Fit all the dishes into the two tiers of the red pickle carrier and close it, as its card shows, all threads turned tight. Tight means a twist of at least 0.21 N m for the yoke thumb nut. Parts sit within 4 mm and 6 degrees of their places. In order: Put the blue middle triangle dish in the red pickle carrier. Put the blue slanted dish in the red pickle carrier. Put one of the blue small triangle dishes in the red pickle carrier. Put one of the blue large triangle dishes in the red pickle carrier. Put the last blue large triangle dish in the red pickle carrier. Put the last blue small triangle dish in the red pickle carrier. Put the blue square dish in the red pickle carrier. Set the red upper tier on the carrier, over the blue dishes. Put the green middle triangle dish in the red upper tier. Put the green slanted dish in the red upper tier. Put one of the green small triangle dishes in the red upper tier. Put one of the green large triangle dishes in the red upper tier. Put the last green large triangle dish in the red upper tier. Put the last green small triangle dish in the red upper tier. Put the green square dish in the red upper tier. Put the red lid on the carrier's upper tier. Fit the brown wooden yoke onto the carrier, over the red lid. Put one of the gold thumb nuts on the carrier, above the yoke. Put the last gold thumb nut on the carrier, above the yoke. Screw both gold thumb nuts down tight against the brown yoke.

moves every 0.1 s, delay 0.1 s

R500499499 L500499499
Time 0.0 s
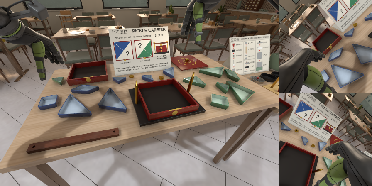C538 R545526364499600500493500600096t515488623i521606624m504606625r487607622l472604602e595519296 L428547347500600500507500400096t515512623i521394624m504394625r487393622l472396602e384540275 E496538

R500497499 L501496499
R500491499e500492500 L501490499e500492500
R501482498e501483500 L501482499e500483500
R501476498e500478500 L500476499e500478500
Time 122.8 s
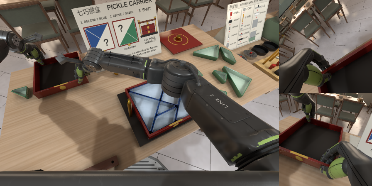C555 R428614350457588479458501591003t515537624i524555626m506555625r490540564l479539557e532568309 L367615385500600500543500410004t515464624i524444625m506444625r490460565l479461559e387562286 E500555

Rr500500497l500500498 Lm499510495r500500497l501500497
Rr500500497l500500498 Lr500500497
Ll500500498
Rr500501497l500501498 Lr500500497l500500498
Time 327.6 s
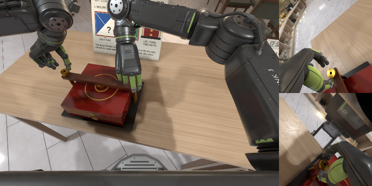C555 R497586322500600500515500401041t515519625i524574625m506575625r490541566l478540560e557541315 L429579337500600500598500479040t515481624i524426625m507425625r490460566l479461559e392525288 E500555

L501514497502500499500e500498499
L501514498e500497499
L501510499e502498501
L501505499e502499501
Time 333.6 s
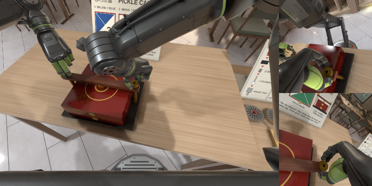C555 R497586322499600500552500585031t514523624i524566625m507570626r490542556l478541551e553507303 L429586337499600499438500578030t514476624i524431626m505432626r490457556l478458551e392537291 E500555

R501500498499453500500t501499500m500501500r500499505l500499504 L500499499500453500500r500502504l500502504
R501500498500449500500t501501500l501499506 L500498499500449500500t500499500r500502506l501502506
R501500498500449500500r500500502e551513497 L501498499500449500500r500501505e475503460
R502499498499450500500r500500502l501499504 L501498499501449500500l501500504
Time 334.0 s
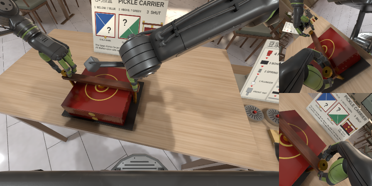C555 R497587322500600500485500599035t515521624i524571625m507572626r490541562l478539557e570509303 L429586337499600498402500520035t515478624i524428626m506428626r490460563l478461557e381539279 E500555

R502499498499450500500r500500502l500500502e544517494 L501498499501450500500r500500502l500500502
R501499499500456501500r500500502e531510493 L501498499500457499500r500500501
R501499500500462501500r500500502 L501499499500463499500
R500499500499465501500 L501499499500465500500
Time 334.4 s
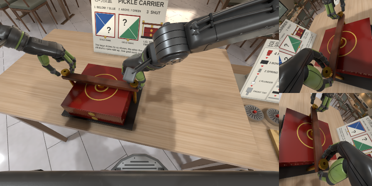C555 R497586322501600500425500566034t515522624i524571625m507572626r490541564l478539559e588514301 L429586337501600498412500452034t515478624i524428626m506428626r490460566l478461560e373540263 E500555

R500500500499466500500e514526506 L501499499500466500500
R501499500500467500500e511542512 L501498499500467500500
R501500499500466500500e507552515 L501498499500466500500
R502500499500464500500e499549514 L502499499500464500500
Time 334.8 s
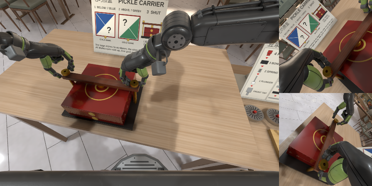C555 R497586322501600500402501521034t515522624i524571625m507572626r490541565l478539560e594526303 L429586337502600499447500415034t515478624i524428626m506428626r490460566l478461560e371542256 E500555

R501500500500461500500 L501499498500461501500
R500499499500457500500 L501499498499458501500
R500499499500453500500 L501499499499454500500
R501499499500451500500e463512515 L501499500500451500500
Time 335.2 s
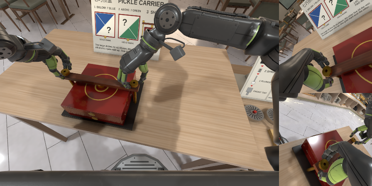C555 R497586322501600500408501461034t515522624i524571625m507572626r490541565l478539560e590542309 L429586337502600500505500400034t515478624i524428626m506428626r490460566l478461560e372540259 E500555

R501499500500450500500 L501499500500450501500
R501499500500449500500 L502499499499449501500e529475546
R501499499500448499500 L502499499498448501500
R501499499500451499500e454492505 L501498499499450501500e533483540
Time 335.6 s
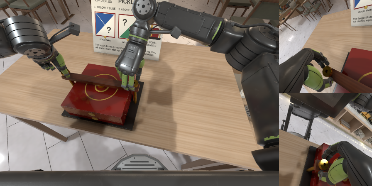C555 R497586322499600500461499408034t515522624i524571625m507572626r490541565l478539560e573547314 L429586337502600502573500431034t515478624i524428626m506428626r490460566l478461560e380531275 E500555

R501499499500460499500e465481501 L501499498499459501500e527487529
R501498499501472499500e477477498 L501499498499471501500
R501499499501486499500 L502499498499486501500
L502499498499496500500
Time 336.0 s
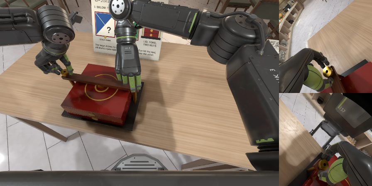C555 R497586322500600500513500401034t515522624i524571625m507572626r490541565l478539560e558541315 L429586337500600502598500478034t515478624i524428626m506428626r490460566l478461560e392525287 E500555

hold
hold
hold
R501499499501501500500t500501500i500499500m500497499 L501499499500501500500t500497500i500503500m500503500
R501499499501502500500t500504500i500496500m500494499 L501499499500502500500t500495500i500506500m500505500
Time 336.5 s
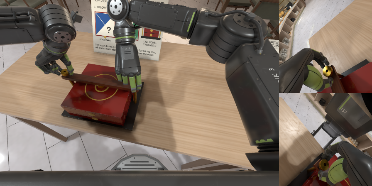C555 R497586322501600500514500401034t515522624i524571625m507572626r490541565l478539560e556540315 L429586337500600501598500479034t515478624i524428626m506428626r490460566l478461560e392525288 E500555

R501499499500503501500 L501498499500503500500t500495500i500506500m500505500
R501499499500506501500t500504500i500496500m500495500 L501498499500506500500t500495500i500506500m500506500
R501499499500515500500t500503500i500496500m500501500 L501499499501515500500t500495500i499501500m500506500e493499491
R501499499500525500500t500503501e519497499 L501499499501525500500t500501500m500506500
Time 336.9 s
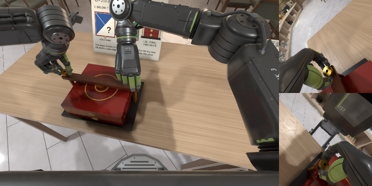C555 R497586322500600500506500400026t515526624i524567625m507567626r490541565l478539560e558540315 L429586337501600501596500471023t515473625i524433626m506435626r490460566l478461560e391525287 E500555

R501500499501538500500t500503500i500501500 L501499499500538500500t500493498i499507498m500503498
R501500499501547501500t501504499i499498500m499496499 L501499500500547500500t501481494i499513496m500507496r500500498l501499498
R501500499500551501500t502515495i498491497m499491497r500500498l501500498e547496491 L502499499501551499500t502470489i498518495m500512494r500500497e469520457
R502499498500551501500t504525491i498485496m499487495r500500497 L502498499501552499500t503469488i497518494m500513494r500500497l501500497
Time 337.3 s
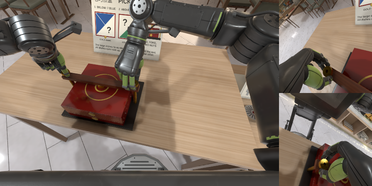C555 R497587322501600501448501415024t514528624i524566625m506567625r490541565l478539560e571540314 L429586337501600500562499422021t515472624i524435626m506437625r490460565l479461558e382529276 E500555

R502499498501549501500t504528489i498484495m500487495l501500497e540487485 L502498499501550500500m500514494r500500497l500500498
R502499498501548501500t505529489i498484495m500487495r500500497 L502498499501548500500r500500497l500500498
R502498498500546501500i497484495r500500497l501500497e526473482 L502498499501545499500r500500497l500500498
R502498498500543501500 L502498499501543499500t505470488r500500497l501499498
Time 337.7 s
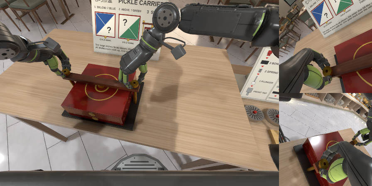C555 R497587322501600500404501472020t513530624i525565625m506565624r490541562l479539556e589534308 L429586337501600499493499400020t514471624i524435626m506437625r490460561l479460556e373538260 E500555

R501498498501539501500r500500497l500500498e504459483 L502497498501540499500
R501498499501534501500l500500498e493451482 L502497499501535499500r500499497l500499498
R501498499501530500500t505527490m499489496r500501497l500500498 L502498499501530500500
R501498499500529500500t504520493i498488496m499493497l500501498 L502497498501529500500
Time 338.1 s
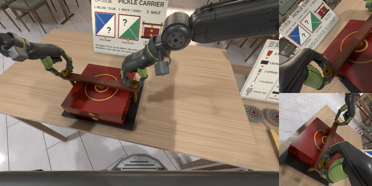C555 R497587322500600500404500527020t514529624i524565625m506564624r490540558l479539553e592517300 L429587337502600499441500419020t514471624i524435626m506437625r490459558l479459553e371542255 E500555

R502498499500529500500 L502497498500529500500r499499499l500499498
R502498499500529500500r499501499l500501499e480476490 L502498498500528500500
R501498499501529500500l500501499e489497502 L502498498500528500500
R501498499501530500500e492508510 L502498498500530501500r500498499
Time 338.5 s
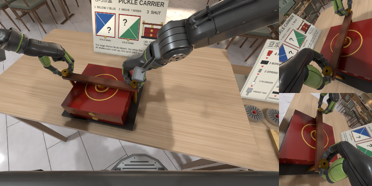C555 R497587322500600499424501565021t515529624i524565625m506565624r490542557l478541552e583501294 L429587337501600499413501451020t514470624i524435626m506437625r490458556l478458551e373541260 E500555

R501498500501539500500r500501499l500501499 L502498498500538501500
R501497500500547500500 L502498498500547500500
R501497500501551500500t502522493i498487496m500493498e451485499 L501498498500551500500e523494542
R501497501501552500500t502525491i498485495m500492497 L502498498500552500500
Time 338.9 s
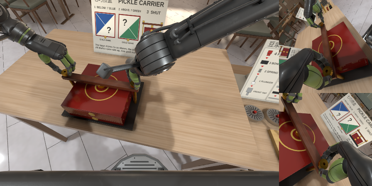C555 R497587322500600499476501597021t516529624i524565625m506564624r490543556l478542551e574501297 L429587337500600499401500511020t514471624i524435626m506437625r490457556l478458551e377540272 E500555

R501497501501552500500t503529489i497484495m500491497e448493497 L502498497500552501500
R502497501501551500500t504531488m500491496e455503503 L501498497500550501500
R502497501501543500500e472518514 L501498498499542501500
R502497501500532500500e487526519 L501498498499531501500t506470488
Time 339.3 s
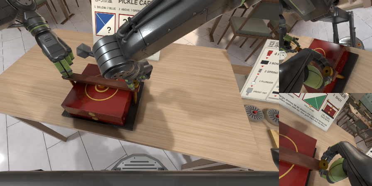C555 R497587322500600500549500587020t514528624i524564625m506563624r490543556l478542551e553499297 L430587337500600500435500576020t514471624i524435626m506437625r490457556l478458551e389538289 E500555

R502497501500518500500 L501498497500517501500
Re498508505 L500498497500506501500
hold
hold
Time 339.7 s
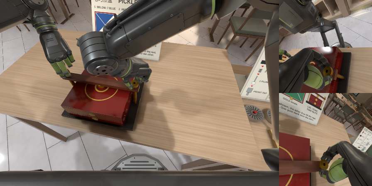C555 R497587321500600500566500575020t513528624i523563625m506563624r490543556l478542551e549506302 L430586337499600499453500588020t515471624i524435626m506437625r490457556l478458551e394537293 E500555

R501499499 L501499499500500500500
hold
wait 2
R501499499500500500500 L501499499500500500500
hold
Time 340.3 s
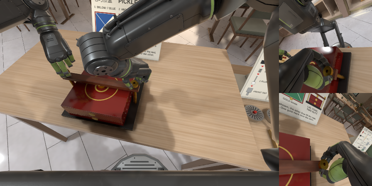C555 R497587321500600500567500575020t513529624i524564625m506563624r490543556l478542551e549506302 L430587337500600499454501589020t516471624i524435626m506438625r490457556l478458551e394537294 E500555

hold
hold
Rt506529489 Lt504471488i498517494m499512494
R502498501500499500500t503514496i499492498m500495499e503504503 L500498498500498501500t502485496i499508498m500506498
R503497502500498500500t500499500i500501500m500501500e506506505 L500498497500497501500t500501500i499500500m501500500
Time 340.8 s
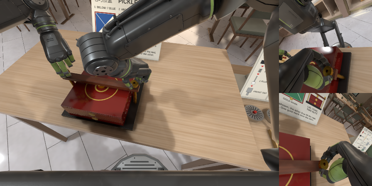C555 R496587321500600500566500575020t514529624i524564626m506564624r490543556l478542551e549506302 L430587337500600499454501589020t516471624i525435626m506438625r490457556l478458551e394537294 E500555

R503497502500497500500t500498500i500503500m500503500e507507505 L500498498500496501500t500502500i499497500m501498500
R502498500500495500500t500498500i500505500m500505500e507507505 L500498498500494501500t501503500i500495500m500496500
R501499499500486500500t501497499i500507500m500506500r500499502l500499502 L500498498500485500500t501506500i500493500m500492500r500502502l500501502
R501499499500475500500r500499503l500499503 L500498499500475500500i500496500m500492500r500501504l500501503
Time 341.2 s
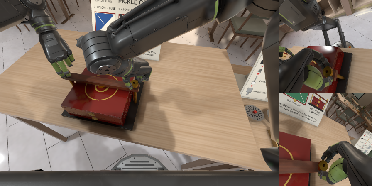C555 R497587322500600500560500580029t514523625i524568626m506567625r490543556l478542551e552508304 L429586337498600499446500584028t515475625i524431626m506434625r490457556l478458551e393537293 E500555

R501500498499463500500t501499500m500503501r500498507l501498506 L500499499500463500500t500503500m500496500r500502507l501503504
R501500498499453500500l501499504e543503500 L501499499500453500500t499500500l501502505e475502469
R501499498499449500500t501501501r500500503l500500502 L501498499500449500500i500501500r500500503l500500503
R501499498500448500500r500500502l500500502e552513497 L501498498500449500500r500500502l500500503
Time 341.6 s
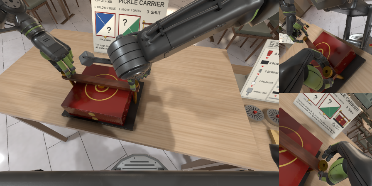C555 R497587322500600499505501600035t515521624i524572625m506571625r490540562l478540556e565509304 L429587337499600498408500539036t515479625i524428626m506428625r490459563l479461556e384539283 E500555

R501500498500449501500t500501500r500500502 L501498499500449500500t500499500r500500502
R501500498499451501500r500500502e544518494 L501498499500451500500r500501503e482503461
R501499499499456501500m501500500r500500502l501500501 L500498499501456499500r500500502l501500502
R501499500500462501500l501500501 L501498499501462499500r500500501
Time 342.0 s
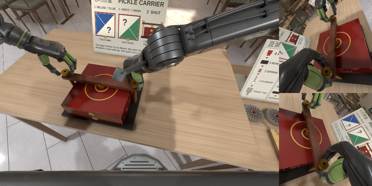C555 R497587322501600500435501576034t515522625i524572625m506571625r490541565l478540558e586516302 L429586337500600498406499465034t515478625i524429626m506428625r490460566l478461558e374540267 E500555

R501500500499464501500 L501499499500464500500l500500501
R501500500499465500500l500500501 L501499499500465500500
R500499500500465500500e508534509 L501499499500466500500
R500499499500465501500e504549513 L501499499500465500500
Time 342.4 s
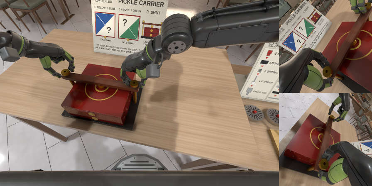C555 R497587322501600500405501532034t515522625i524572625m507571625r490540566l479540559e594523302 L429586337501600499438500422034t515478625i524429626m506428625r490459566l478461560e371542257 E500555

R502500499500462500500e495547514 L502499499499462500500
R502500499500460500500 L502499499499460500500
R501499499500456500500 L501498499500456501500
R500499499500452500500 L500499499500452501500
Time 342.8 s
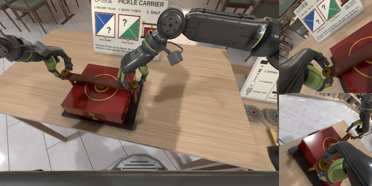C555 R497587322500600500403500475034t515522625i524572625m507571625r490540566l479540559e592541308 L429587337502600500491500400034t515478625i524429626m506428625r490459566l478461560e371541257 E500555

R500499499500448500500 L501499499499449501500
R501499500500448500500e454504514 L502499499499448501500
R501499500500448499500 L502499499499447501500e529476546
R501499499500449499500 L501499499499448501500
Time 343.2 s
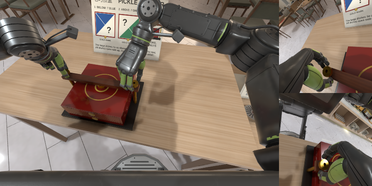C555 R497587322500600500448499414034t515522625i524572625m507571625r490540566l479540559e576547314 L429586337502600501563500422034t515478625i524429626m506428625r490459566l478461560e378534272 E500555

R501499499500454499500e457488504 L501498498499454501500e530484535
R501499499501462499500e467479500 L502499498499462501500e526484526
R501498499501475499500e479481499 L501499498499475501500e520486516
hold
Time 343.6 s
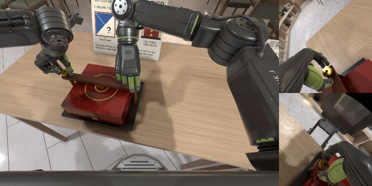C555 R497587322500600500509500400034t515522625i524572625m507571625r490540566l479540559e559543315 L429586337500600502597500474034t515478625i524429626m506428625r490459566l478461560e391526286 E500555

R501499499501498500500 L501498499500498500500
hold
hold
R501499500500501500500t500505500i500495500m500495500 L501499499500501500500t500495500i500507500m500505500
